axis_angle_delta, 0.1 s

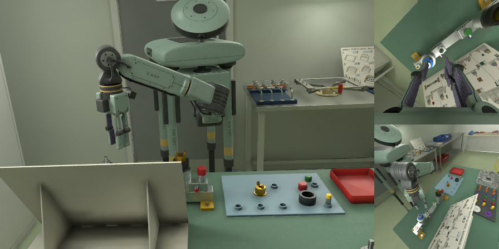R 581 -412 1066, 0 -1 -100, 82 58 0, 37. Base. Camera 1548 -451 1425, -92 24 -32, 27 96 -5

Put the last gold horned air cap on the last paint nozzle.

position: 1.4 5.6 0.7; rotation: 0.07 0.05 1.00 6.0; gripper: 4.5
base: 0.0 0.0 0.0
